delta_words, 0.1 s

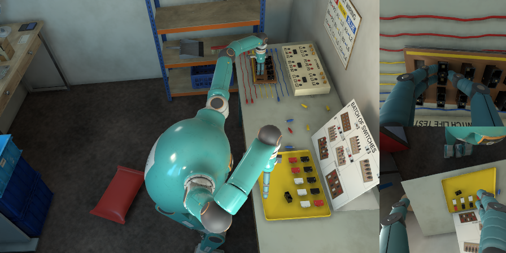R 158 1035 658, 0 100 0, 17 0 99, 126, tips 0 -75 146, 12 74 147, -12 74 147. L 285 1327 1622, 0 100 -2, 5 2 100, 14, tips 0 16 145, 12 -15 146, -12 -16 146. Base. Camera 2188, -9 74 67, 99 12 0

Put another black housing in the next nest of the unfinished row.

R right 1 away 1 L right 2 down 2 tipaway 0 open 3t500502500i500498500m500498500
